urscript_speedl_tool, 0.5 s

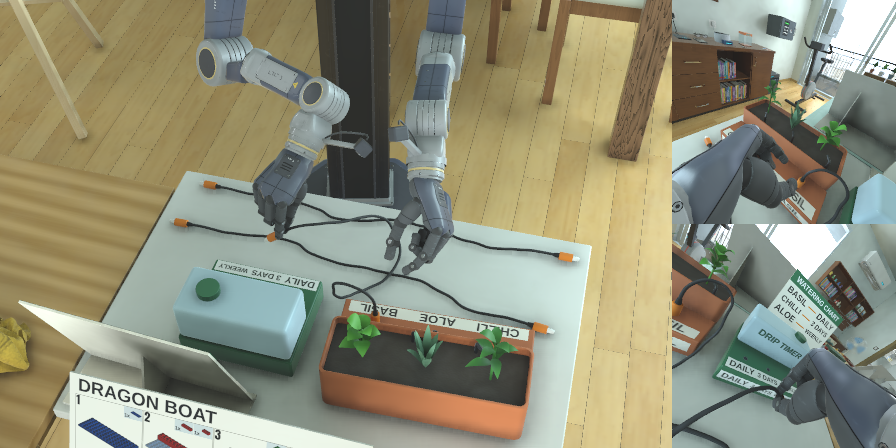R -150 1184 1037, -20 95 -22, -49 -30 -82, 0, tips 15 35 125, 17 53 126, 7 45 63, -10 42 56, -22 42 51. L 52 1134 921, -58 65 -48, -66 -2 75, 12, tips 15 -27 124, 15 -66 126, 7 -43 74, -10 -41 65, -21 -39 59. Base. Camera 2045, -3 75 66, 100 5 0

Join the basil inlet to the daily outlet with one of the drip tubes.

speedl(in_tool([0.051, 0.057, -0.020, 0.01, 0.62, 0.67]), a=5) # right
rq_move(255) # right
set_thumb([0.000, 0.000, 0.000]) # right
set_index([0.000, 0.000, 0.000]) # right
set_middle([0.000, 0.000, 0.000]) # right
set_ring([0.000, 0.000, 0.000]) # right
set_little([0.000, 0.000, 0.000]) # right
speedl(in_tool([0.000, 0.006, 0.003, 0.00, -0.01, -0.03]), a=5) # left
rq_move(222) # left
set_thumb([0.000, 0.000, 0.000]) # left
set_index([0.000, 0.000, 0.000]) # left
set_middle([0.000, 0.000, 0.000]) # left
set_ring([0.000, 0.000, 0.000]) # left
set_little([0.000, 0.000, 0.000]) # left
set_base([0.000, 0.000, 0.000])
